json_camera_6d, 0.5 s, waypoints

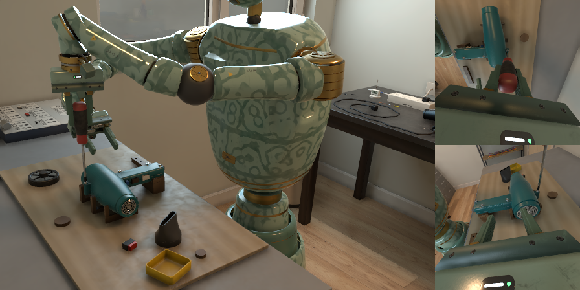R -312 5 1203, 54 68 -50, -78 19 -59, 56. L -320 -60 1024, -4 93 37, -94 10 -33, 29. Base. Camera 586, 4 -93 -37
{"right": {"position": [-0.312, 0.005, 1.203], "rotation": [0.306, -0.708, -0.636, -0.783, 0.192, -0.591], "gripper": 0.056}, "left": {"position": [-0.320, -0.060, 1.024], "rotation": [0.345, 0.361, -0.866, -0.938, 0.096, -0.334], "gripper": 0.029}, "base": [0.000, 0.000, 0.000]}

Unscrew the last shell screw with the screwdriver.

{"right": {"position": [-0.312, 0.005, 1.203], "rotation": [0.306, -0.708, -0.637, -0.783, 0.193, -0.591], "gripper": 0.056}, "left": {"position": [-0.321, -0.054, 1.026], "rotation": [0.288, 0.366, -0.885, -0.957, 0.074, -0.280], "gripper": 0.001}, "base": [0.000, 0.000, 0.000]}
